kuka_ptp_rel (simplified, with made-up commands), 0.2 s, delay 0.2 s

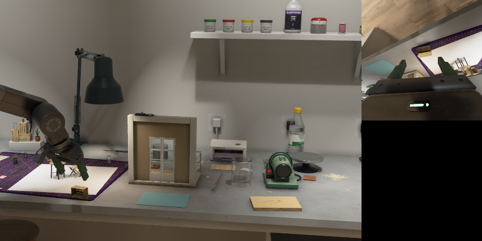R joints 33 3 109 18 41 -29, 369 -223 101, 49 -8 -87, 25 97 5, 85. Torso joints 237. Base. Camera -1122 -943 624, 95 23 -21, 24 -97 1

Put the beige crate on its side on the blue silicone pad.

PTP_REL {A1 -0.49, A2 0.42, A3 0.24, A4 -0.15, A5 -0.73, A6 -1.01}
